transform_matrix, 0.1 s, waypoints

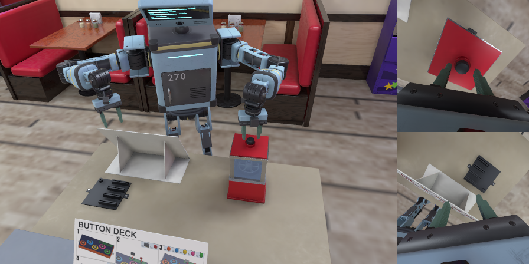R 375 -372 348, 15 8 -99, 41 -91 -1, 60. L 565 215 314, 0 0 -100, 11 99 0, 52. Base. Camera 1537 -127 1074, -81 10 -58, 15 99 -5
right matrix: 0.897 0.414 0.153 0.375 0.408 -0.910 0.075 -0.372 0.170 -0.005 -0.985 0.348; gripper: 0.060
left matrix: -0.994 0.106 0.001 0.565 0.106 0.994 -0.001 0.215 -0.001 -0.001 -1.000 0.314; gripper: 0.052
base: 0.000 0.000 0.000

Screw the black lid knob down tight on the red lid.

right matrix: 0.897 0.414 0.153 0.375 0.407 -0.910 0.075 -0.371 0.171 -0.005 -0.985 0.348
left matrix: -0.995 0.101 0.005 0.565 0.101 0.995 0.001 0.215 -0.005 0.002 -1.000 0.333
base: 0.000 0.000 0.001
